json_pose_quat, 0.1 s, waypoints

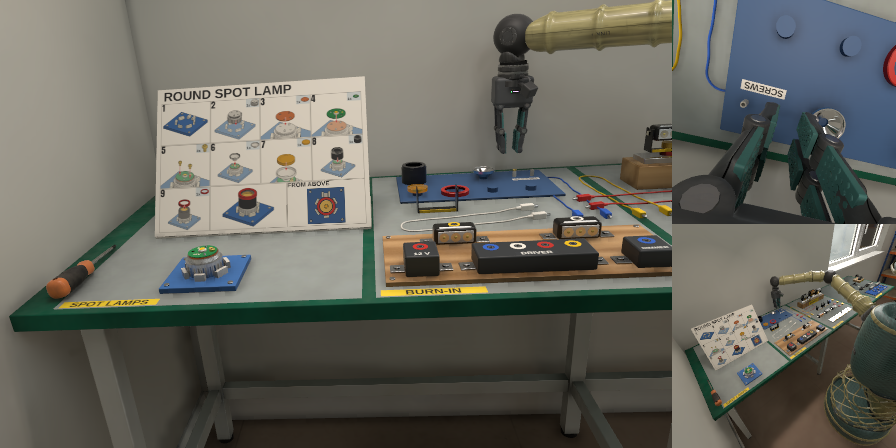R 832 -500 85, -1 1 -100, 64 77 1, 22. Base. Camera 62 479 367, 79 -51 -35, -56 -82 -7
{"arm": {"position": [0.832, -0.500, 0.085], "rotation": [0.006, -0.342, -0.940, -0.005], "gripper": 0.022}, "base": [0.000, 0.000, 0.000]}

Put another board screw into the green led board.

{"arm": {"position": [0.836, -0.521, 0.055], "rotation": [0.001, -0.330, -0.944, -0.003]}}
